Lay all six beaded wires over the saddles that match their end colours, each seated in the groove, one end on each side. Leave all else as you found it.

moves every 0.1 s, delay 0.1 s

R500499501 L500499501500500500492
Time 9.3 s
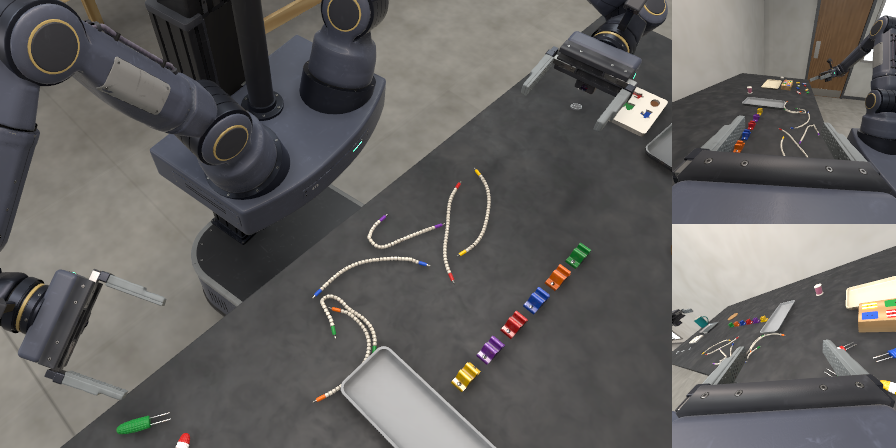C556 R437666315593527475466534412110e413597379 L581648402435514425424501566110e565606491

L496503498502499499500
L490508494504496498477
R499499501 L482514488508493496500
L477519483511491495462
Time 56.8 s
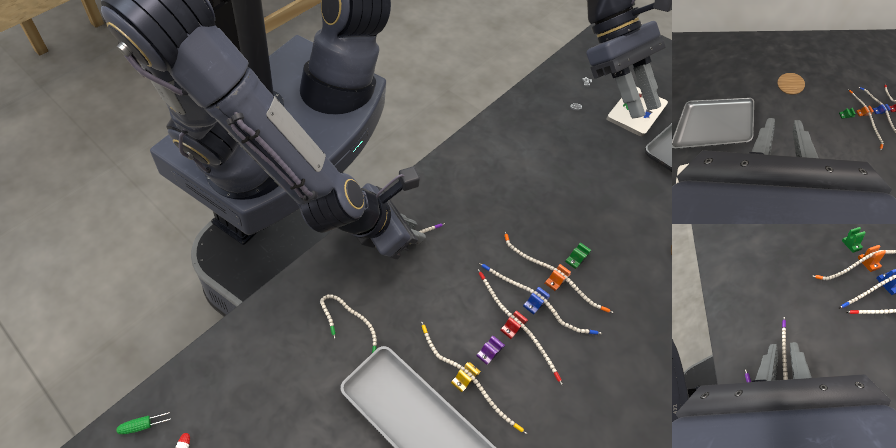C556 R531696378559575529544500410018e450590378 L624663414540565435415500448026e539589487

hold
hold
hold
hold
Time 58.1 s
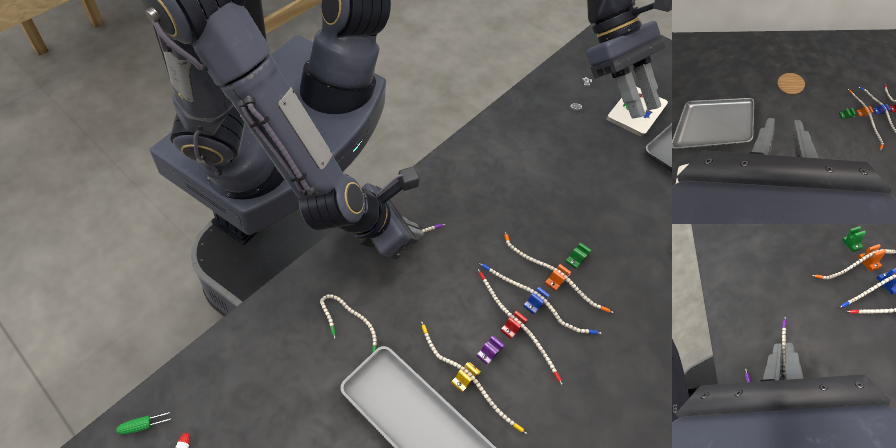C556 R531696378559575529544500410005e458588386 L624663414540565435415500448026e540589487

Re522500520
Re524501521
Re527502523
Re529504525
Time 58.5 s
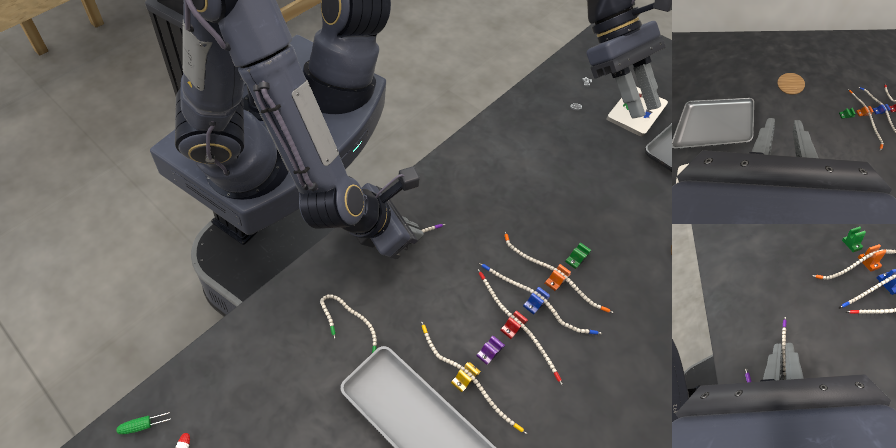C556 R531696378559575529544500410005e466587394 L624663414540565435415500448026e540589487

Re531507527
R499498500e527508526
R497488499500502500500e502499517
R495476498500504499500e477490511
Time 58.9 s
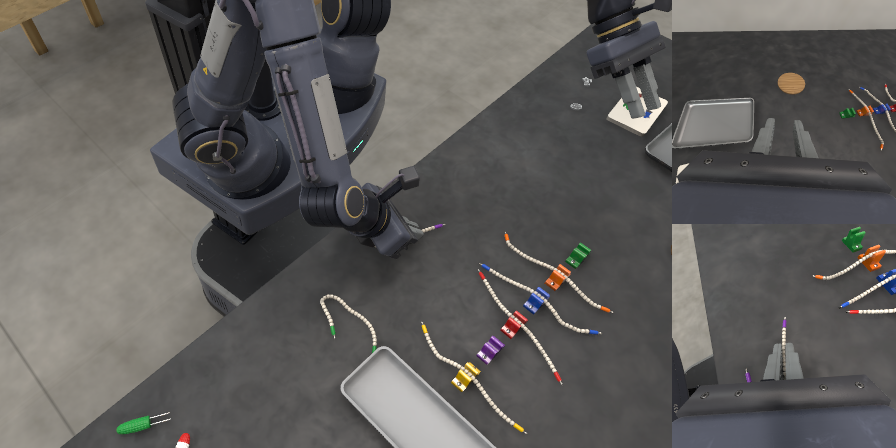C556 R531695378559576529544500410005e478589405 L624663414540565435415500448026e540589487

R491461496501506499500e458485513
R489451494501507499500e450486519
R490448492501508499500e454490523
R492451490500508499500e468494525
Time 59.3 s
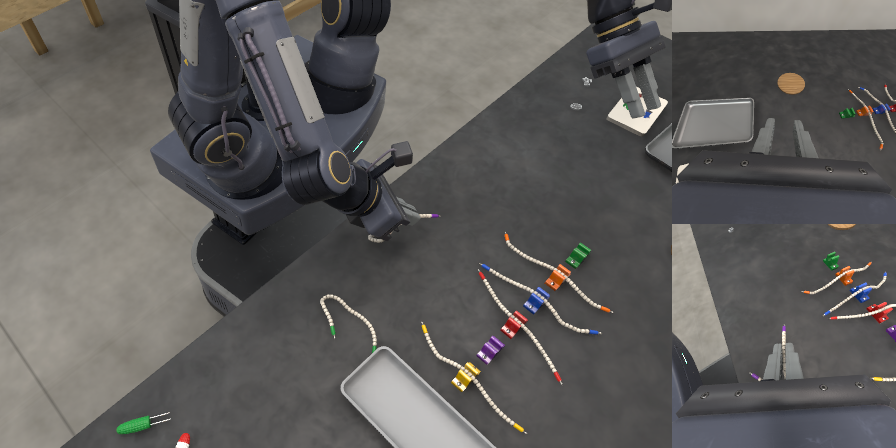C556 R527679376562574524536500407005e463584412 L624663414540565435415500448026e539589487

R496462489500509499500e484498524
R499474489500511499500
R502482487500515499500
R503485485500518499500
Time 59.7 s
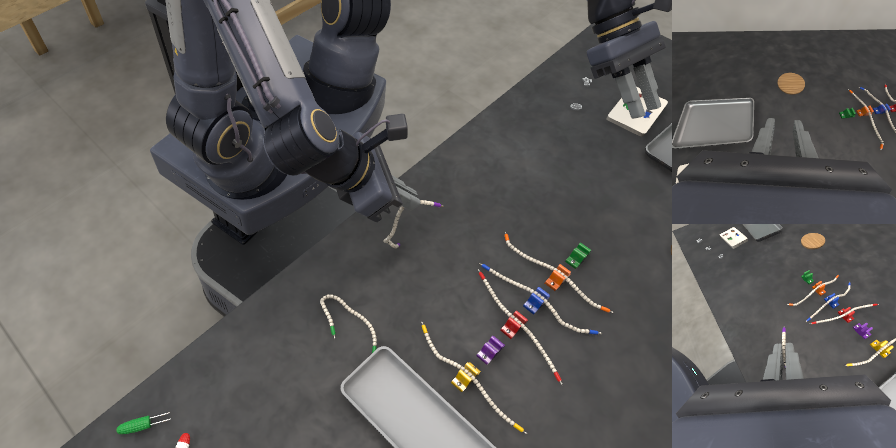C556 R526665371566573515522500402005e454583422 L624663414540565435415500448026e540589487

R504488482500519499500
R504490481500519499500
R505493480500520499500
R506495480500521500500
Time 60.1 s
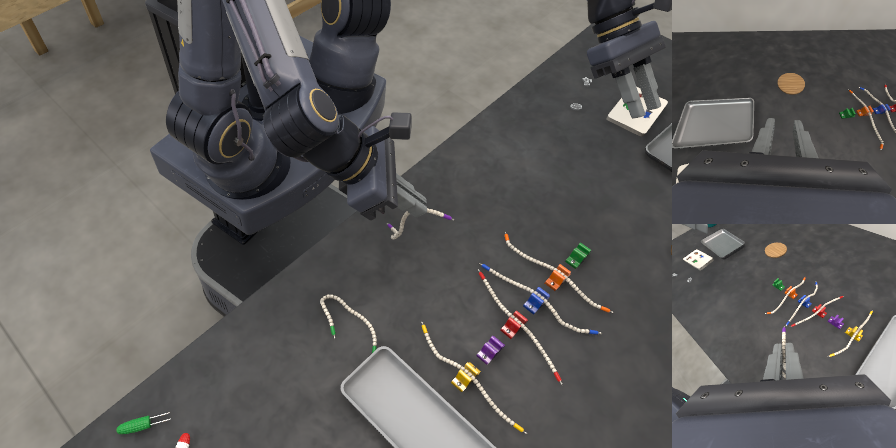C556 R528660364569573496495500400005e459585431 L624663414540565435415500448026e540589487

R507497481500520500500
R507499481499519499500
R509505479499516499500
R512512477500513500500
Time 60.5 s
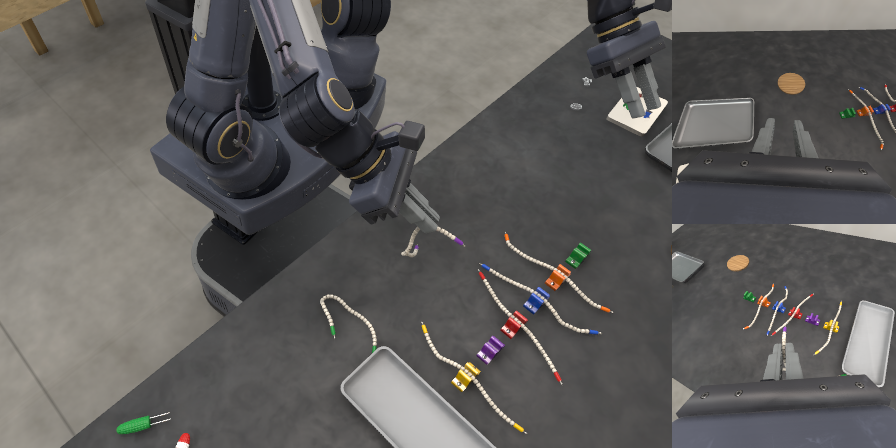C556 R531659356565572477467500406005e467589438 L624663414540565435415500448026e540589487

R518523473500510500500
R523533471500509499500e537509474
R526536469500509499500
R527530469499510499500
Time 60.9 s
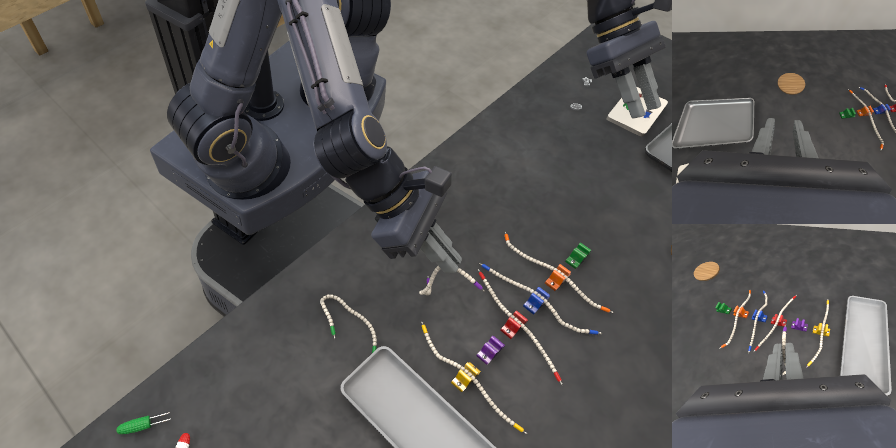C556 R539670344561572468454501411005e480592431 L624663414540565435415500448026e540589487

R528521469499511499500
R527512470499512499500
R523510474499510499500e532523492
R518513479499508499500
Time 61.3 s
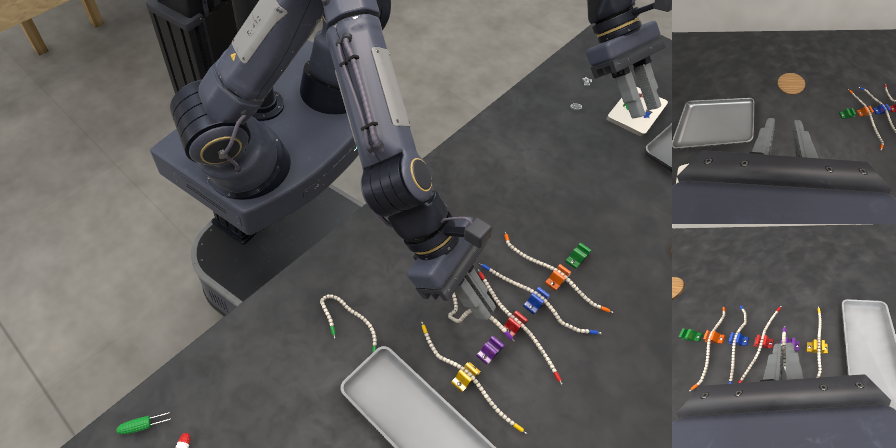C556 R551679331556572458440500420005e496600423 L624663414540565435415500448026e539589487

R514516483499506499500
R513517485499505499500
R512518486499505499500
R512519486499506500500
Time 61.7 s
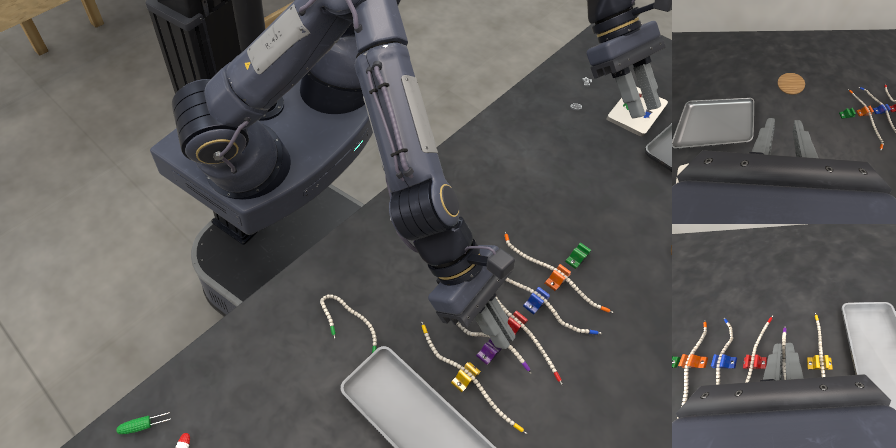C556 R557686324553571453433500426005e505608419 L624663414540565435415500448026e539589487

R511517488500505500500e517520493
R509514489500504500500e515518494
R504508494500502499500
R501503498
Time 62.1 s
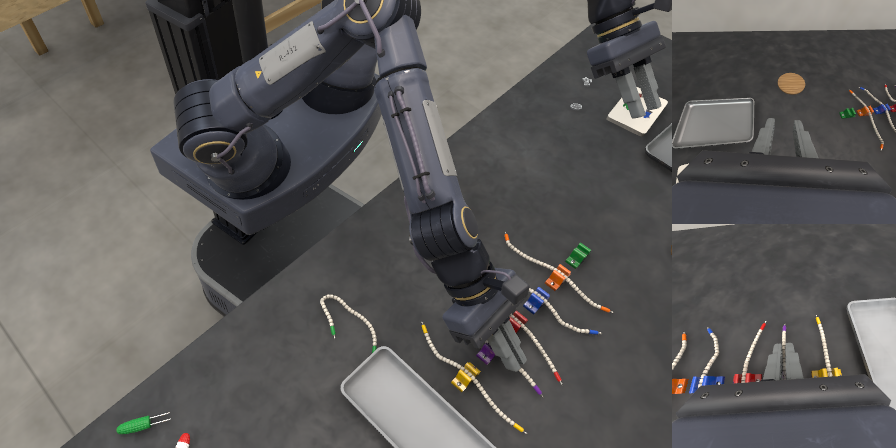C556 R562693319549571449428500430005e512615416 L624663414540565435415500448026e539589487

hold
hold
hold
hold
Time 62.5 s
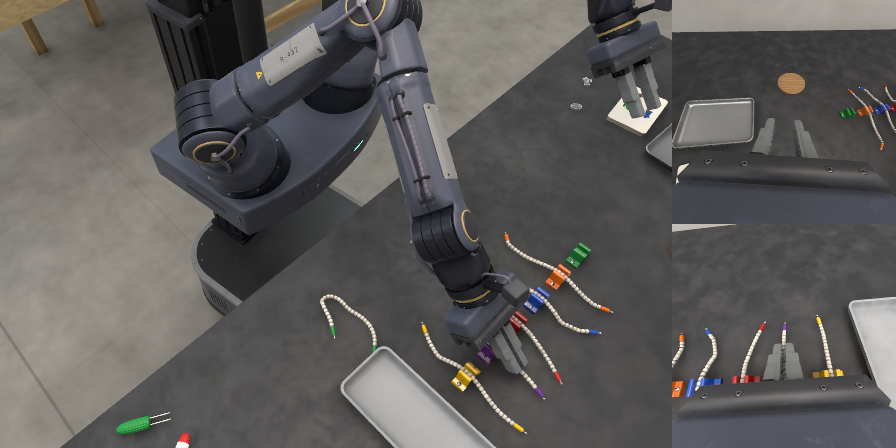C556 R562693319550570449428500430005e512616415 L624663414540565435415500448026e539589487

hold
hold
hold
hold
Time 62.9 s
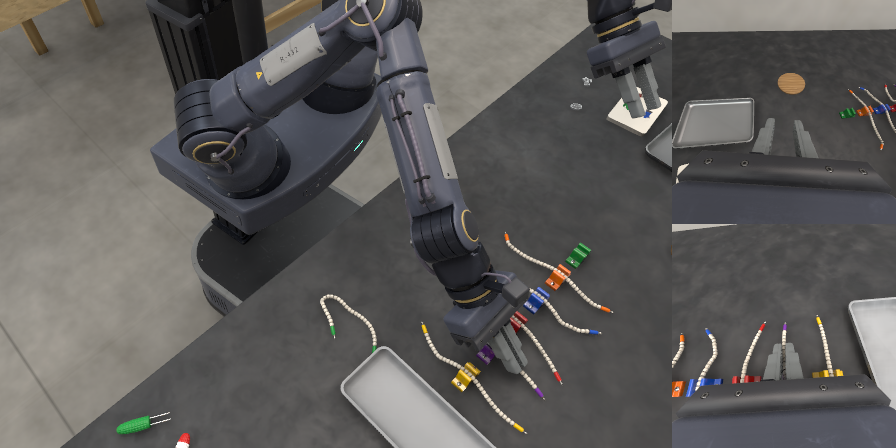C556 R562693319550570449428500430005e512616415 L624663414540565435415500448026e540589487

R499499500
hold
hold
hold
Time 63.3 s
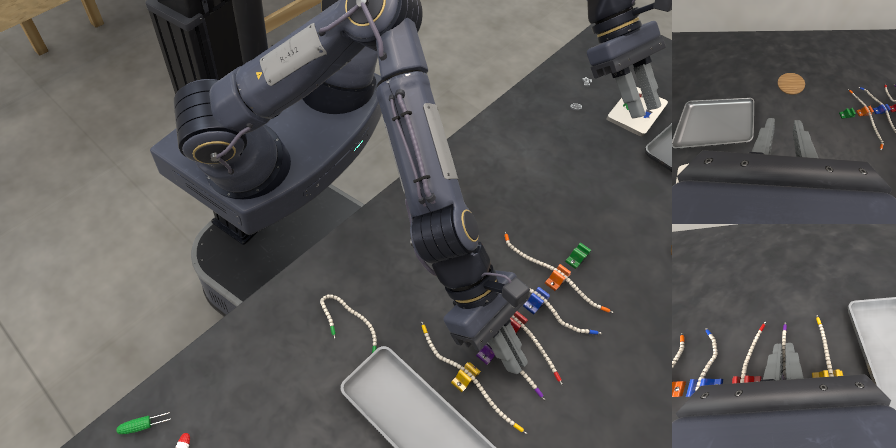C556 R562693319550570449428500430005e512616415 L624663414540565435415500448026e539589487

hold
hold
hold
hold
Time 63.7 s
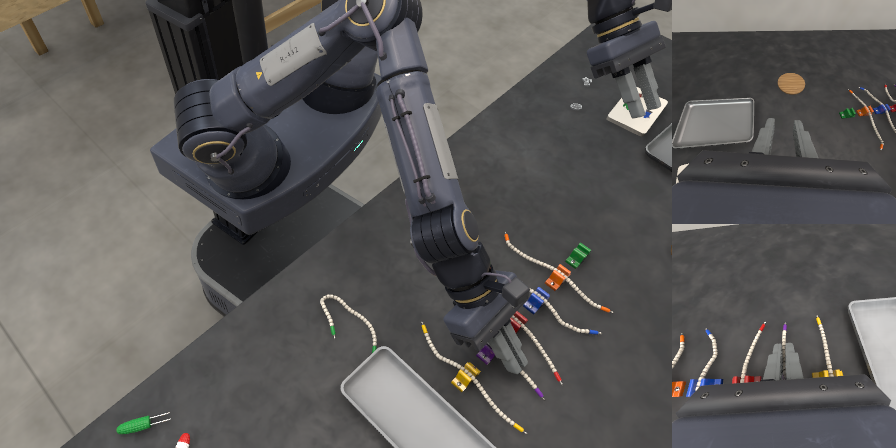C556 R562693319550570449428500430005e512616415 L624663414540565435415500448026e540589487

hold
hold
R499499500500500500515
hold
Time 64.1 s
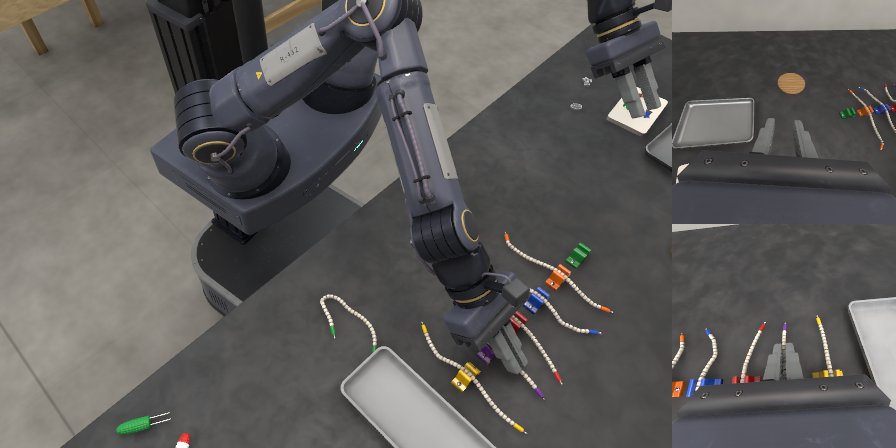C556 R562693319550570449428500430005e512616415 L624663414540565435415500448026e540589487

hold
hold
hold
hold
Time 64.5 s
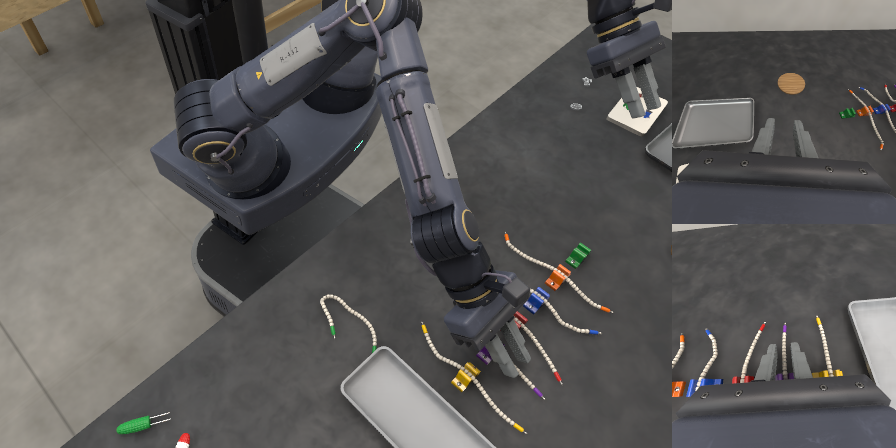C556 R562693319550570449428500430020e512616415 L624663414540565435415500448026e540589487

hold
hold
R497489501
R493477502500500500503
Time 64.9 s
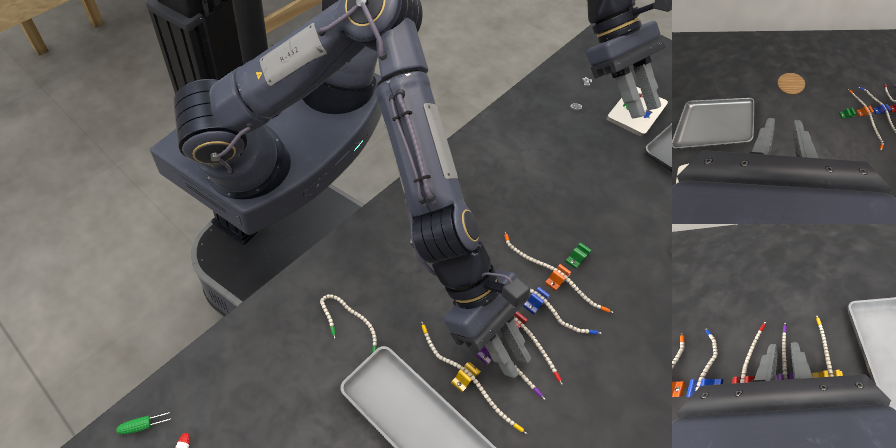C556 R562693319550570449428500430020e512616415 L624663414540565435415500448026e540589487

R482470506
R470472511501501501504e481481516
R458479515e477479517
R451488517501501501500
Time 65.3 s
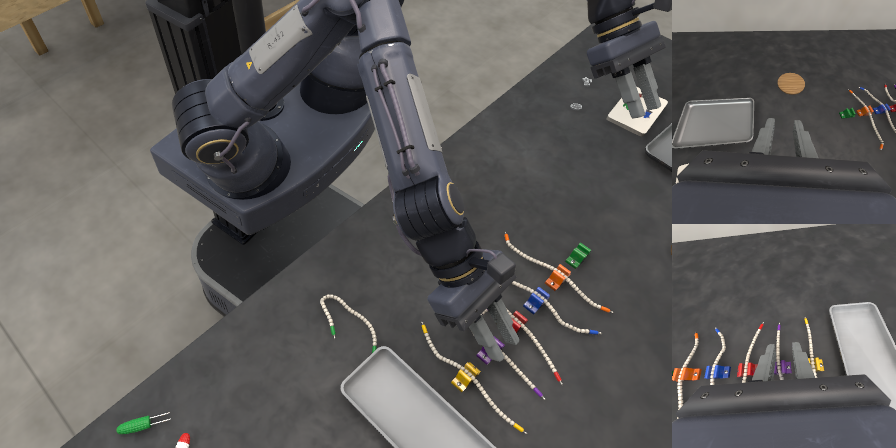C556 R553682322549571449428500431024e506609419 L624663414540565435415500448026e539589487

R447496518501501501500
R447501518502501502500e472479510
R447505518502501502500e474482509
R448508518502502502503e475484506
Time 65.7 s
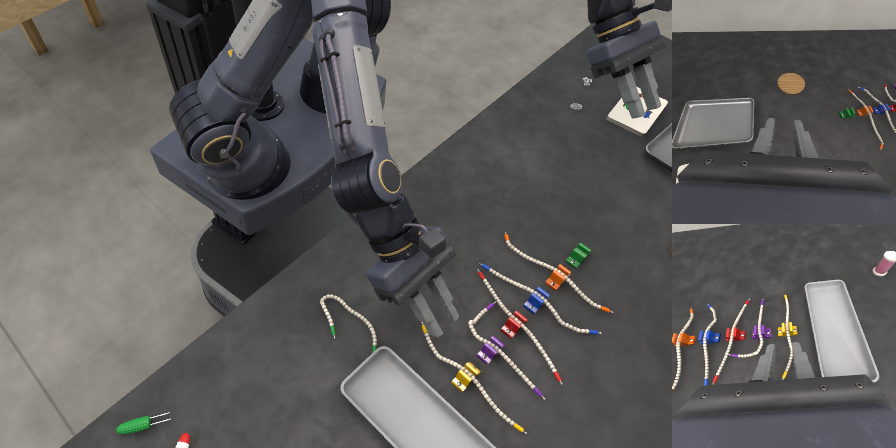C556 R532680330547573450427500432024e494599425 L624663414540565435415500448026e539589487

R451511517e478487504
R454512516501501501500
R465510512501501501500
R475507508
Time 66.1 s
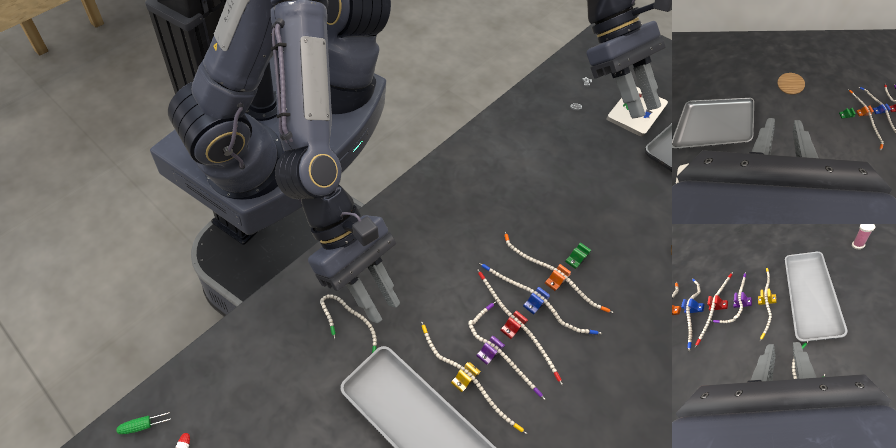C556 R513685336545574450426500433027e484593427 L624663414540565435415500448026e540589487

R487504504
R495501502500500501500
hold
hold
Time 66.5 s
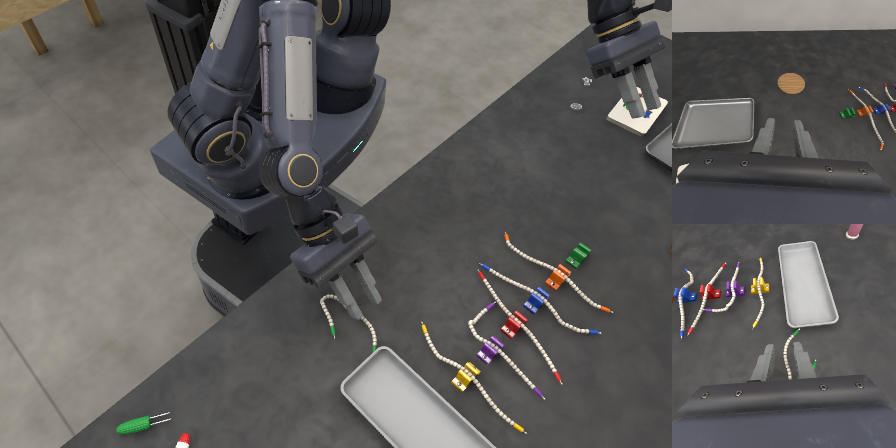C556 R509686338544575450426500433027e482592427 L624663414540565435415500448026e540589487

hold
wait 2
R501507497500500500491
R503514495
R504519494
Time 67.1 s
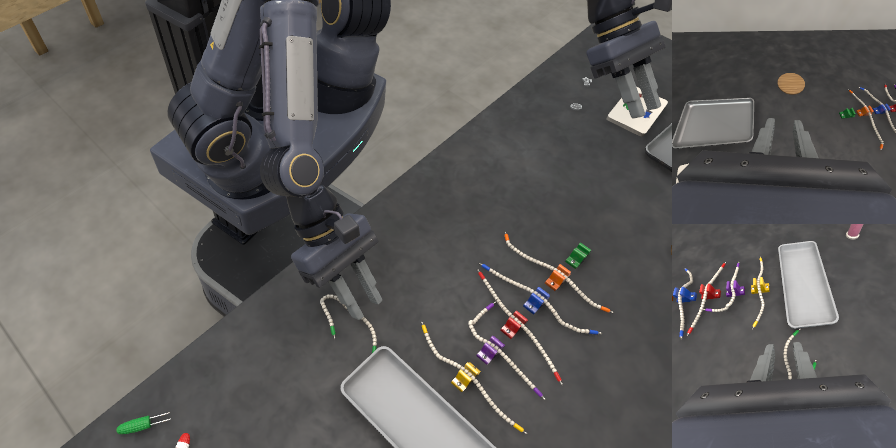C556 R509686338544575450426500433027e483592426 L624663414540565435415500448026e540589487

R504518495
R502516497
R501511499
R499506500
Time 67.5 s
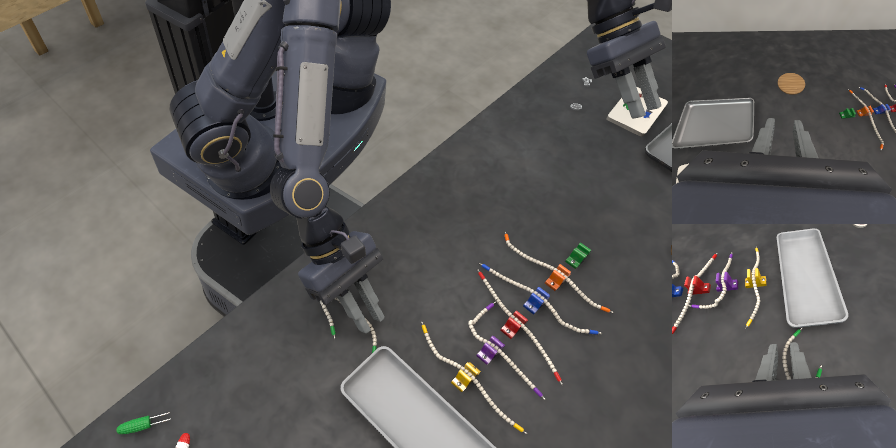C556 R511695336544575450425500433018e491596421 L624663414540565435415500448026e540589487

hold
hold
R499500500500500500482
hold
hold
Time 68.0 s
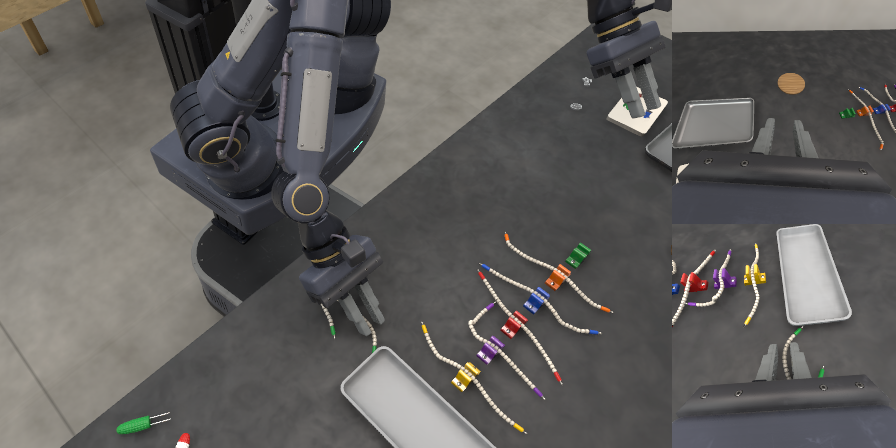C556 R511696335544575450426500433018e493598420 L624663414540565435415500448026e539589487

hold
hold
hold
hold
hold
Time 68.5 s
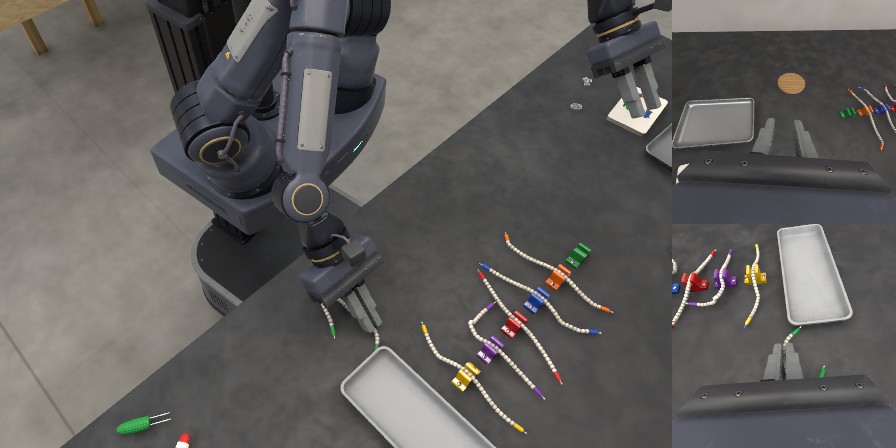C556 R511696336544575451426500433005e493598420 L624663414540565435415500448026e540589487

R497488502500498500500
R495474504500495499500e469482507
R494459507500492499500e455477515
R494450509499490499500e455481523
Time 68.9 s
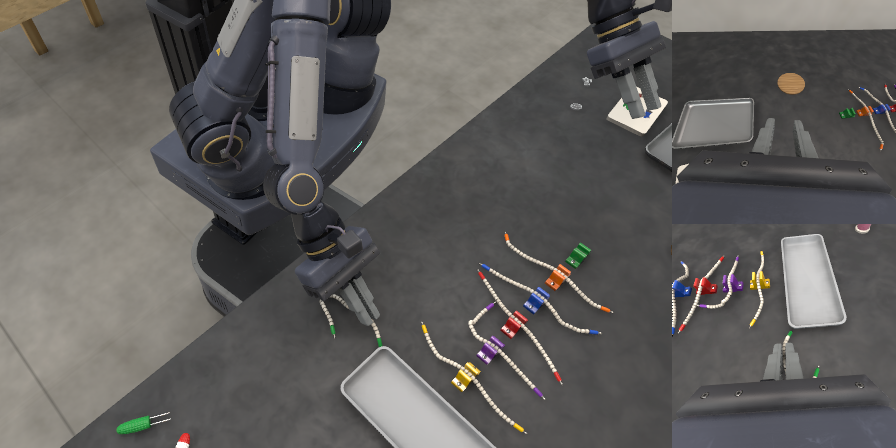C556 R510689337547575453429500430005e487594421 L624663414540565435415500448026e539589487

R495448510499490499500e466489528
R497455511499491499500
R503461512499491499500
R510467515500490499500
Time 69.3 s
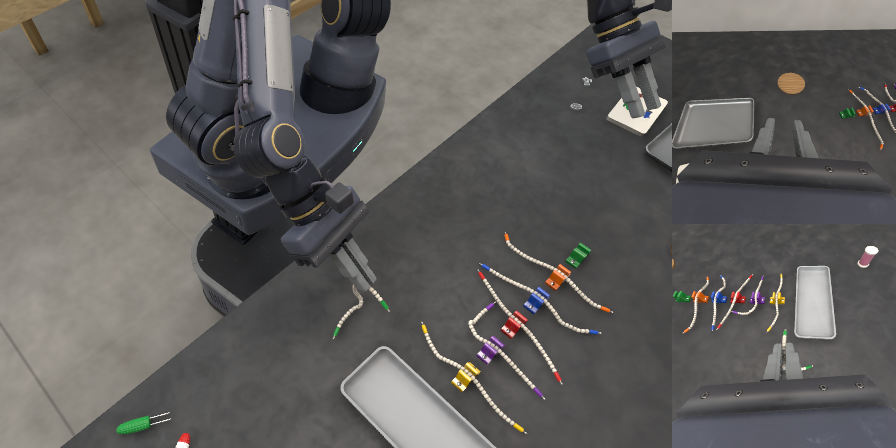C556 R508669341554573459439500421005e473589432 L624663414540565435415500448026e540589487

R518472518500487500500
R525476521500485500500
R533481525500483499500
R538485528500483499500
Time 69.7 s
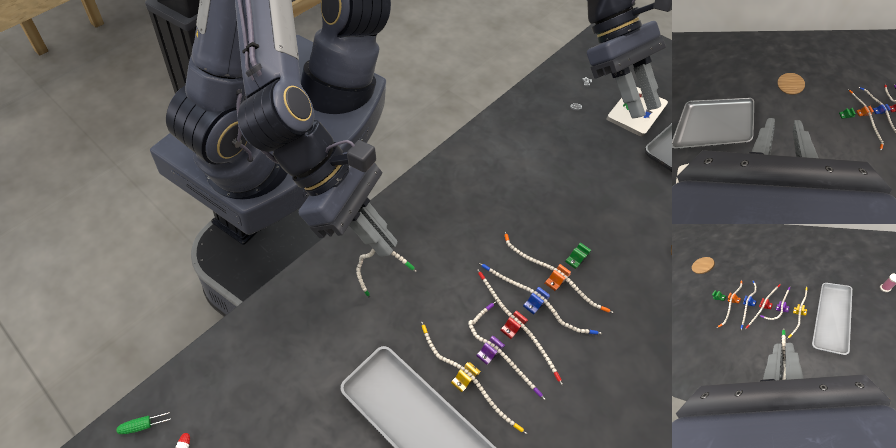C556 R517659348561573469455500411005e470590439 L624663414540565435415500448026e540589487

R542487532500482499500
R544488536500482499500
R545490538500485498500
R545493540500489498500
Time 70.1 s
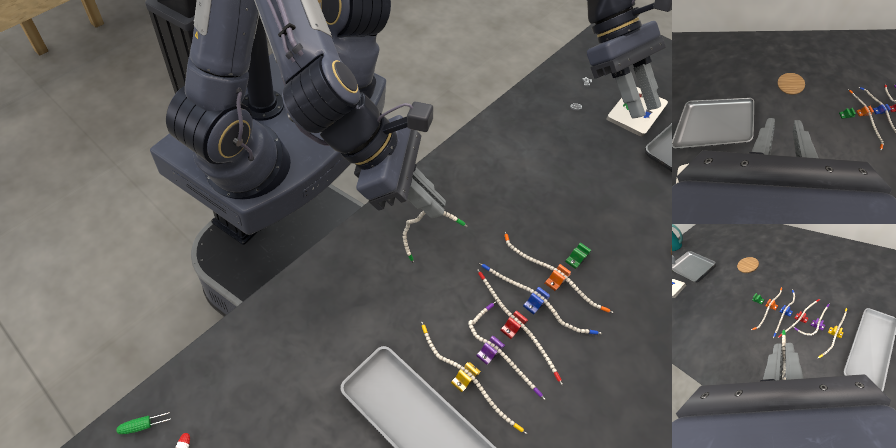C556 R535654362567573485478500402004e468590440 L624663414540565435415500448026e540589487

R543497541500494498500
R542500542500497498500
R540501540e512516524
R537502538500499499500e513517523
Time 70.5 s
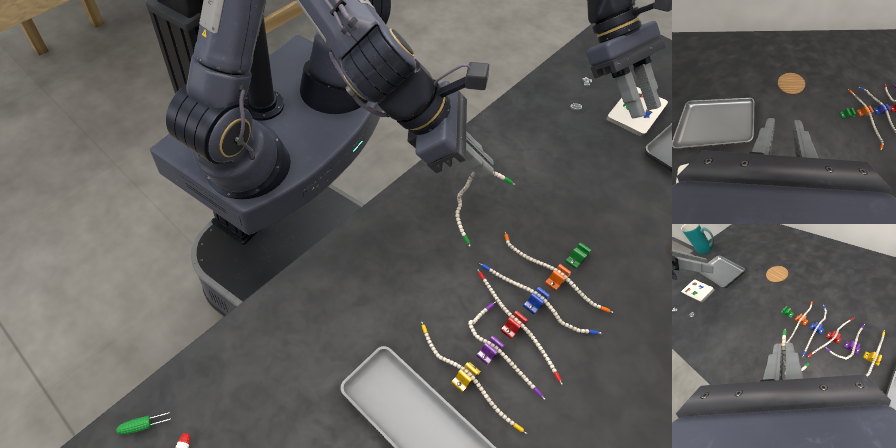C556 R553653378569571490486500401004e470593447 L624663414540565435415500448026e540589487

R533503534500499499500e512515519
R527503528500499498500e510512513
R524506521e511510509
R522509514500499499500e514510505
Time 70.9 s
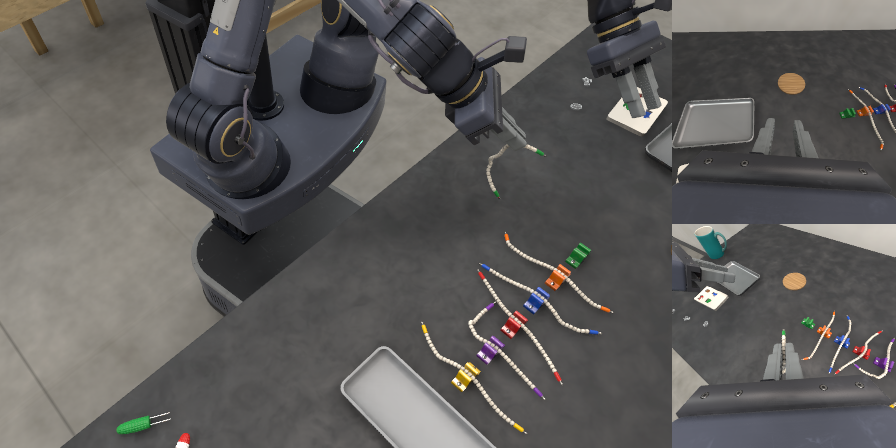C556 R567655391570570491487500401005e475599455 L624663414540564435415500448026e540589487

R520513504500501499500
R518519497500503500500
R519527487500504500500
R521534480500505500500
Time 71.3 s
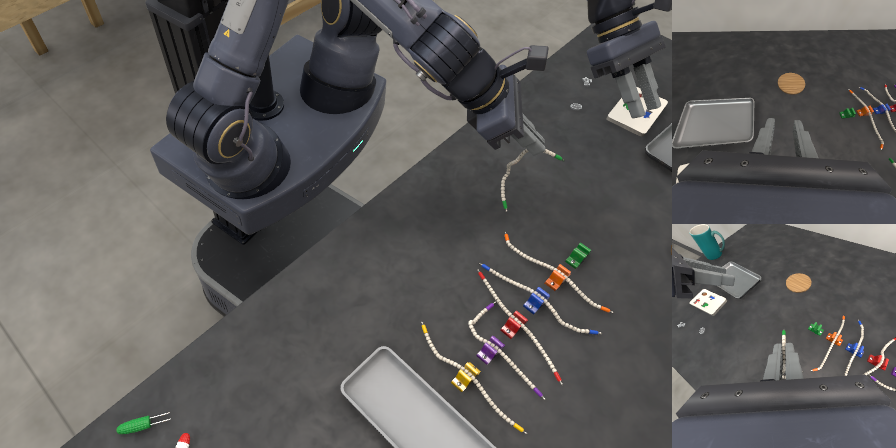C556 R576661393570570489485500401005e482604456 L624663414540565435415500448026e540589487

R523537474500506499500e537519486
R524536471500507499500e539523486
R527528467499509499500e538525484
R529517466499511499500e533524484
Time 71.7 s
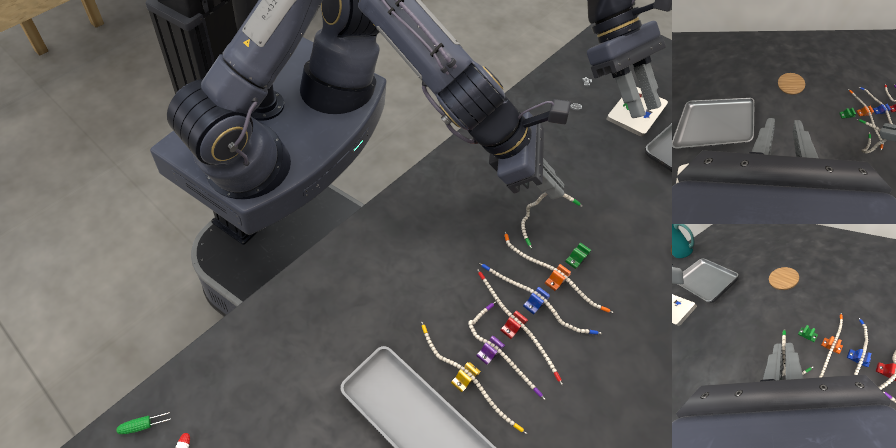C556 R586677382569570483476500403005e497611451 L624663414540564435415500448026e540589487

R526511470499510498500e527523486
R520510475499508498500e523521487
R515513479500507499500
R514516481500506499500
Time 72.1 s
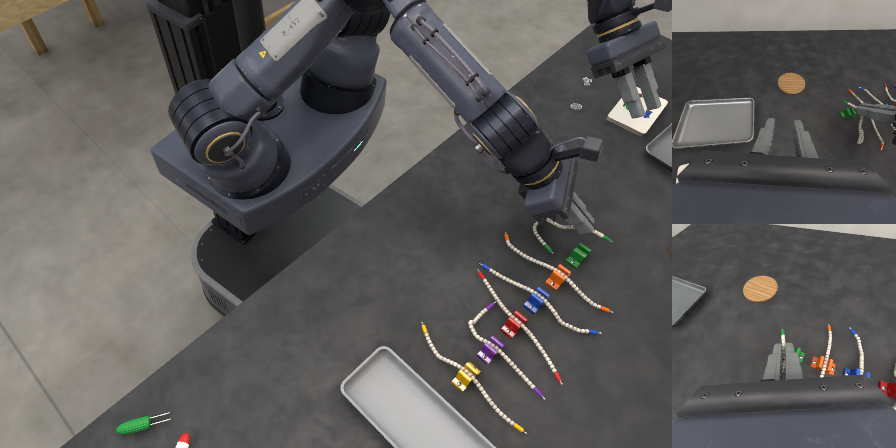C556 R596682371568569474465500406005e508620445 L624663414540565435415500448026e539589487

R513517483500505499500
R512518483500505499500
R511516484499505500500
R509513487499504500500
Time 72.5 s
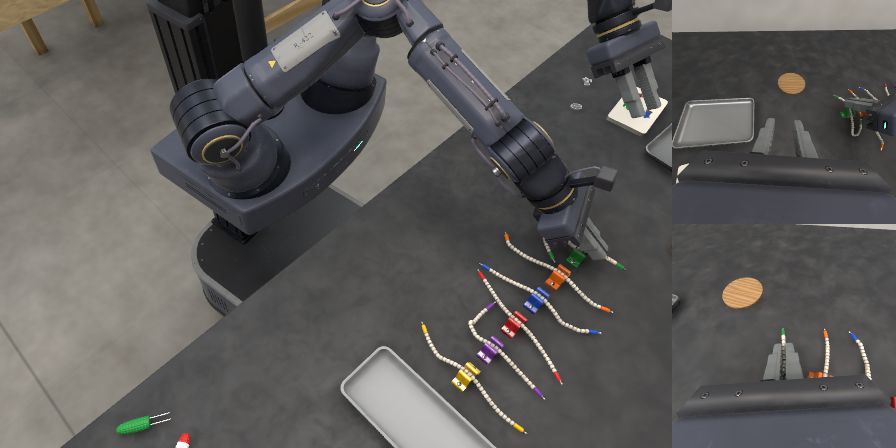C556 R602689363566569469457500410005e515627440 L624663414540565435415500448026e539589487

R505507493e507512496
Re504506498
R499499500500500499500
hold
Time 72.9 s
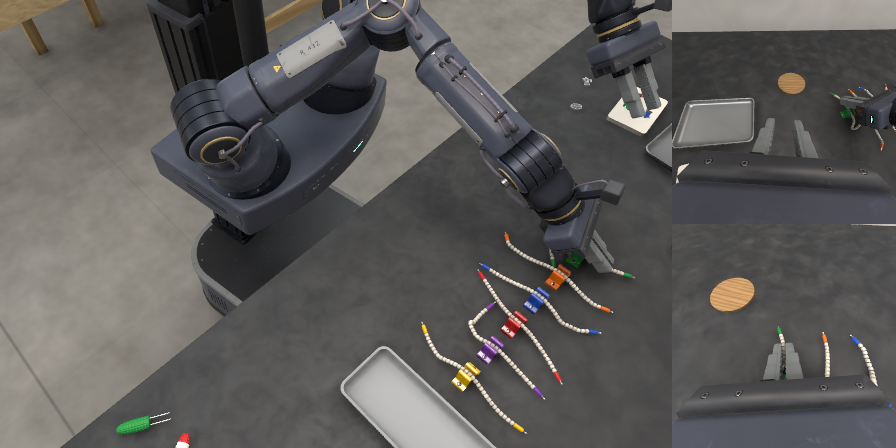C556 R604693360565569466454500411005e518632438 L624663414540564435415500448026e539589487

hold
hold
hold
hold
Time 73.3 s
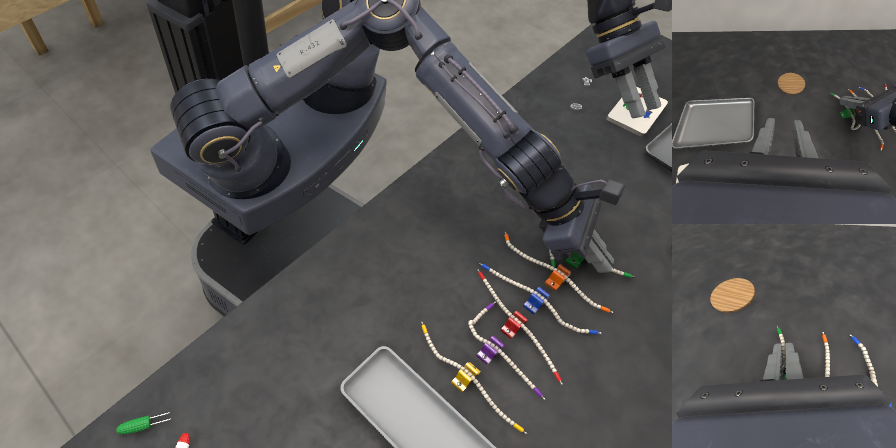C556 R604693360565568466454500411005e518632438 L624663414540565435415500448026e539589487

hold
hold
hold
R498499500500500500516
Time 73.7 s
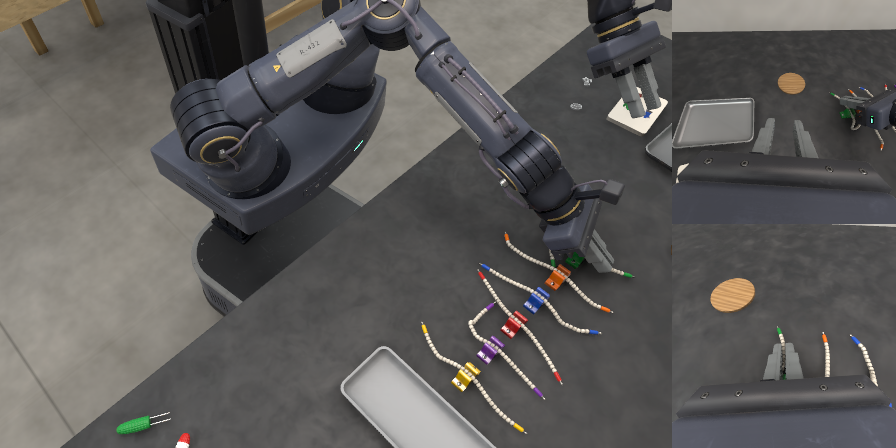C556 R604693360565568466454500411005e518632438 L624663414540565435415500448026e539589487

hold
R499499500
hold
hold
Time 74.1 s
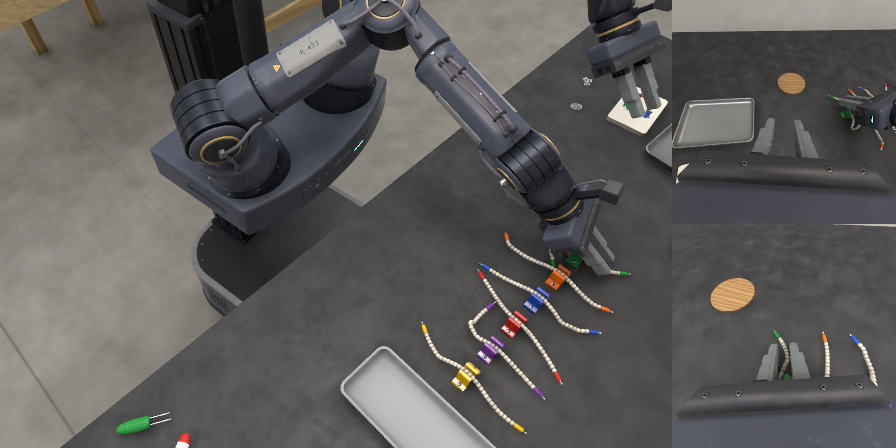C556 R604693360565568466454500411021e518632438 L624663414540565435415500448026e539589487

hold
hold
hold
hold
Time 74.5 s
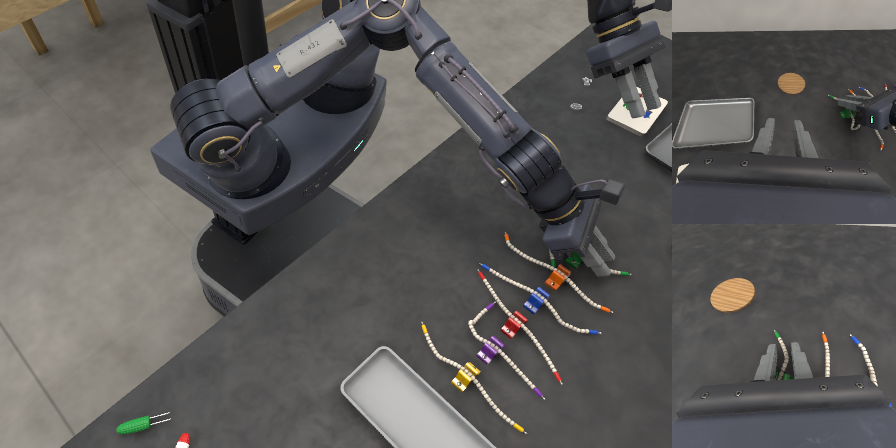C556 R604693360565568466454500411021e518632438 L624663414540565435415500448026e539589487

R498486500 L492502491500504500500
R496473498 L484506482501509500500
R487463492500498499500e491481496 L475510472502513500500
R476464483500496499500 L469512465502516500500
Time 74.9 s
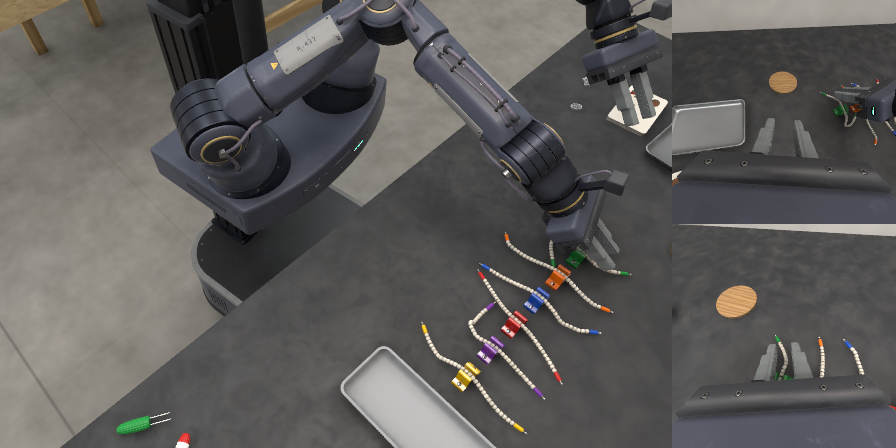C556 R604688360565568466454500411021e517629438 L621664411536565433412500453026e540589486

R464470475500495499500 L465514461502518500500
R457477470500494499503e483466477 L465515461502519501500
R454483470500493499500e483469475 L466515463502519501500
R454483469500493498504e483472472 L468514465502519500500
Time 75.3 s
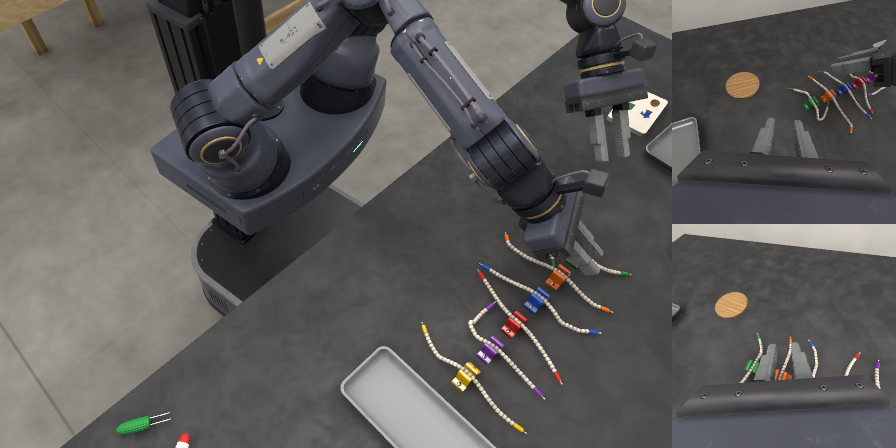C556 R591676351568567471460500408021e510616432 L608670396518567428403501476026e543592480

R453482468499493498500e482473470 L469515467502518500500
R453482468499493499500e482477469 L470516468502516501500
R456483470500493499500e483481469 L471519468501513501500
R459485472500493499500e483485470 L472521469501510500500
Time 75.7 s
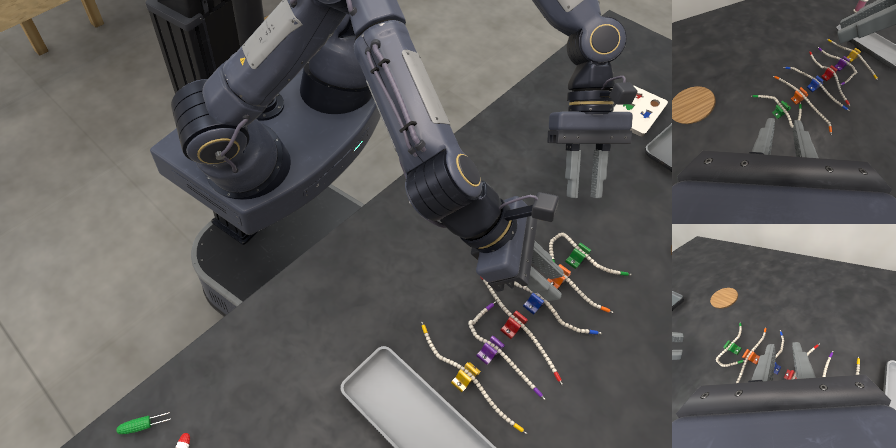C556 R572669338572565477470500405025e502605420 L595677382499570428400500501026e547596471

R467488479500495499500e487489476 L478518476501507500500
R475491485500496499500 L484514483500505500500
R488495493 L493506492
L497502498500501500500
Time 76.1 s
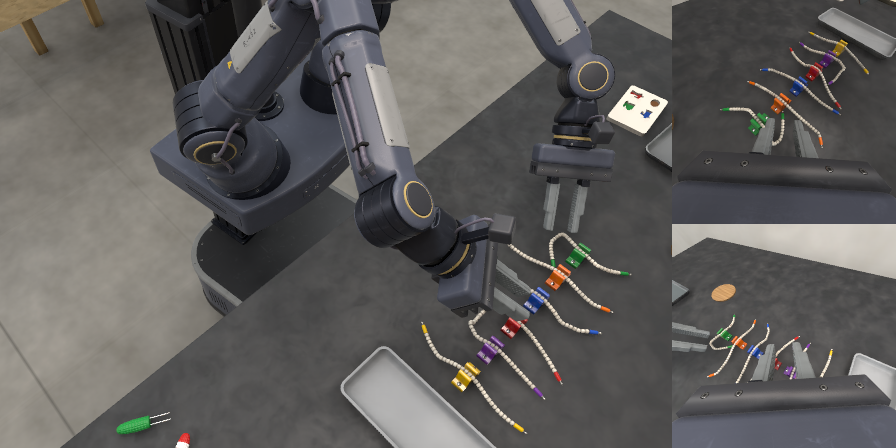C556 R557663328575564483478501402025e496599410 L585685371490570430401500513026e549600463

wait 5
R499499501
hold
R499499501
hold
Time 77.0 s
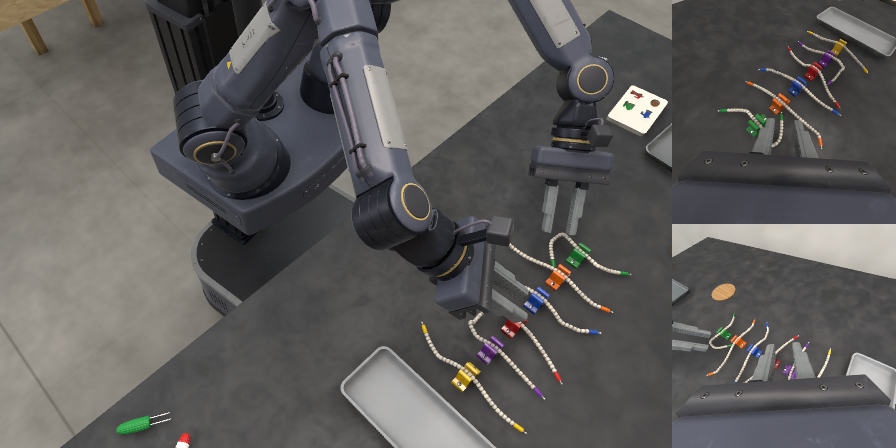C556 R557663328575564483478501402025e495599410 L585686371490571430401500514026e549601463

R499499501
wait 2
L499507497500500500492
L499514494
L499518493
L499517495
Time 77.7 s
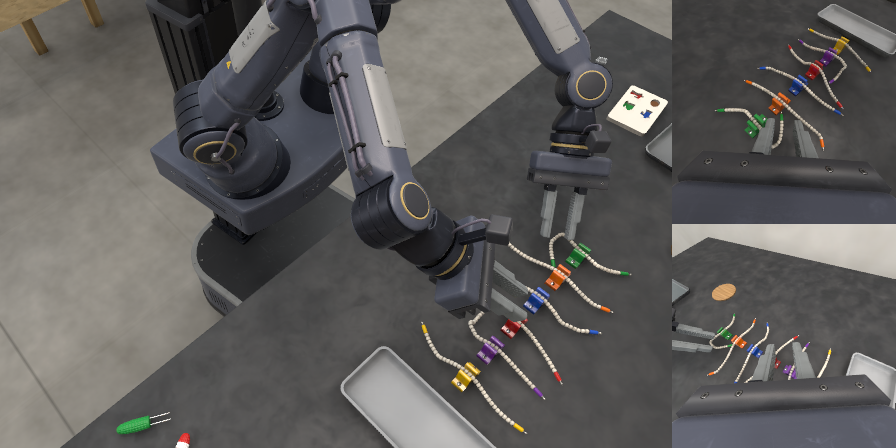C556 R557663328575564483478501402025e495599410 L585689369490571430401500514026e550602461

L498516497
L499512499
L499507500
hold
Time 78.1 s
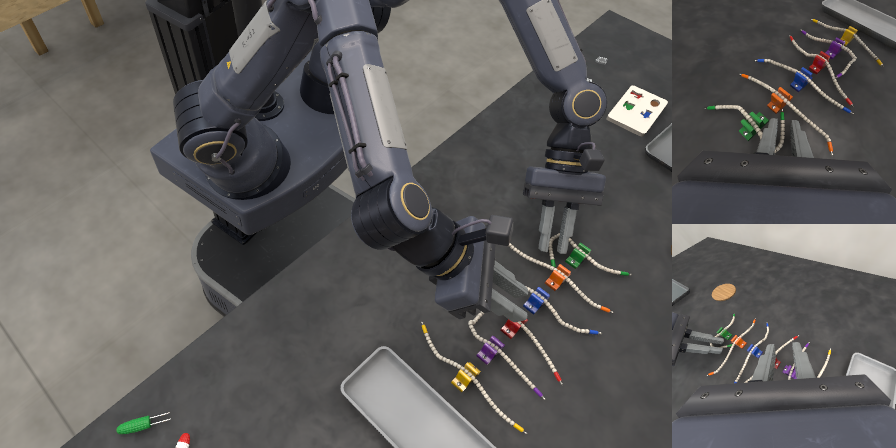C556 R557663328575564483478501402025e495599410 L585695368490571430401500514018e553606459

L499499501
L499499501500500500481
hold
hold
